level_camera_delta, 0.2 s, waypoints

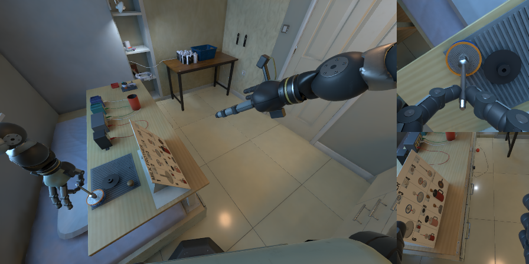R 123 241 361, -51 63 59, 76 0 65, 126, tips 0 -75 145, 23 74 147, 0 74 147, -23 74 147. L -518 571 235, 0 100 -2, 9 2 100, 2, tips 0 11 144, 23 -79 145, 0 -9 146, -23 -78 145. Base. Camera 739, 0 71 70, 100 0 0

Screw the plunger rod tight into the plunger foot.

R500500500 L500503500500556500498t500487494i500499500m500521489r500500500 B500500500
